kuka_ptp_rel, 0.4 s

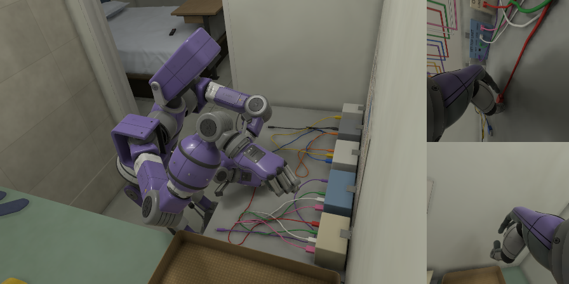R joints 114 51 -35 96 38 -97 45, 606 -368 448, 46 -6 -89, 78 -45 43, 10, tips 17 29 107, 18 65 108, 7 43 74, -10 41 66. L joints 116 -5 -123 110 58 -115 109, 386 38 12, 2 68 -73, -100 -3 -6, 15, tips 12 -26 124, 15 -68 126, 7 -44 74, -10 -40 66. Torso joints 399. Base. Camera 724 -865 1015, -39 68 -62, 91 38 -15

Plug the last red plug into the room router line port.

R: GRIP(10.3)
L: GRIP(5.4)
L: SET_thumb({thumb_x -0.1, thumb_y -7.1, thumb_z 0.3})
L: SET_index({index_x -0.1, index_y 9.5, index_z 0.2})
